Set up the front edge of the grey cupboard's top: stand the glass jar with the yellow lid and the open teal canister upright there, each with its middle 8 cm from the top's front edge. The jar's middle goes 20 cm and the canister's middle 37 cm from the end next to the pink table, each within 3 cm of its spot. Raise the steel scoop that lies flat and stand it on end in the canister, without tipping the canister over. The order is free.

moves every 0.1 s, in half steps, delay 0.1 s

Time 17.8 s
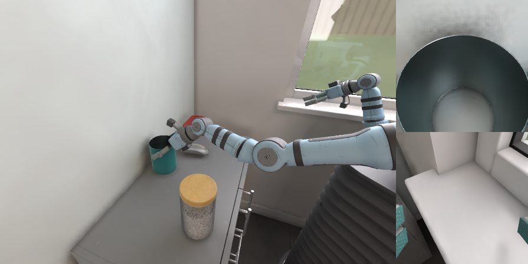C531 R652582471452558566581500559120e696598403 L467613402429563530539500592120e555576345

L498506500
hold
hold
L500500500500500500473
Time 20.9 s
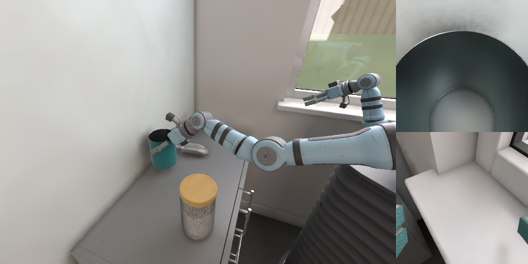C531 R652582471452558566581500559120e696598403 L467606402429563531539500592105e554575345

L532498480
L551496470
L566498463
L580498455
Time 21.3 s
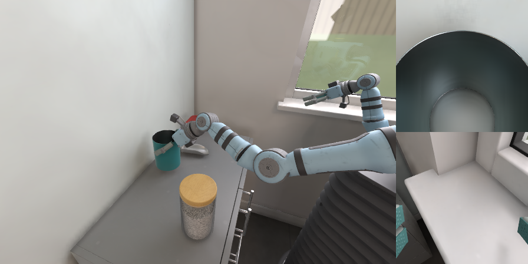C531 R652582471452558566581500559120e696598403 L473606398428563531539500592105e555582338

L587500451
L591500448
L593502448500500498500
L595500448
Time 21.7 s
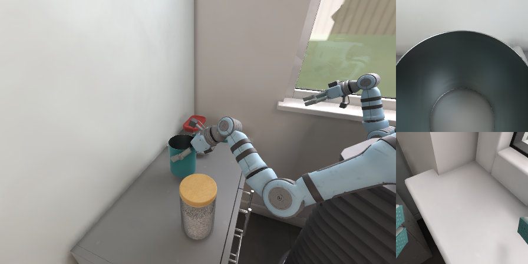C531 R652582471452558566581500559120e696598403 L491606388428562531540500592105e557590320

L593500448
L585504451
L576508456
L557518468
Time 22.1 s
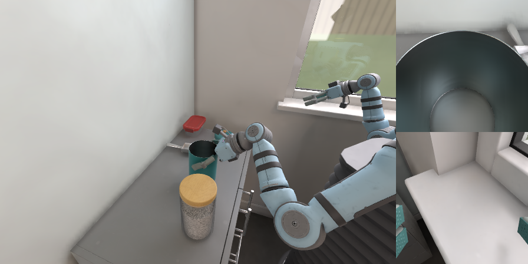C531 R652582471452558566581500559120e696598403 L510606378428562532540499592105e559591303

L536534478
L519540490
L508536495
L504524498
